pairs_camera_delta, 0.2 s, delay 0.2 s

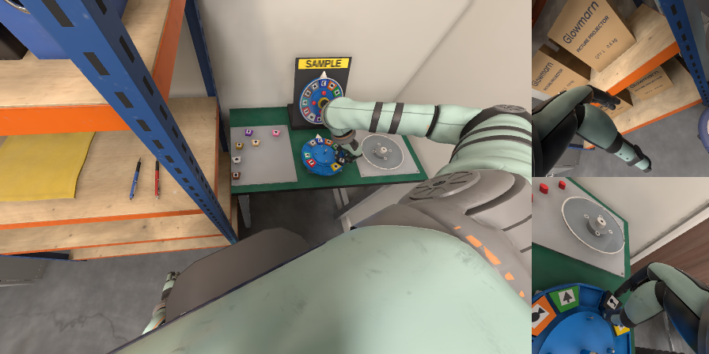R 262 -61 659, -11 42 90, 90 42 -9, 15, tips 13 20 105, 13 57 106, 6 38 52. L -313 403 703, -4 45 89, 42 82 -40, 81, tips 13 10 103, 18 -89 104, 3 -90 105. Base. Camera 902, 4 -45 -89

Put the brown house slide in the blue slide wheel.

R: position x=-13 y=-7 z=+0 rotation rx=+1.1 ry=-2.4 rz=+1.2 grip=+5 thumb thumb_x=+0 thumb_y=-3 thumb_z=+0 index index_x=+0 index_y=+6 index_z=+0 middle middle_x=+0 middle_y=-1 middle_z=+8 | L: position x=+0 y=+0 z=+0 thumb thumb_x=+0 thumb_y=+0 thumb_z=+0 middle middle_x=+0 middle_y=+0 middle_z=+0 | base forward=+0 left=+0 turn_left=+0.0
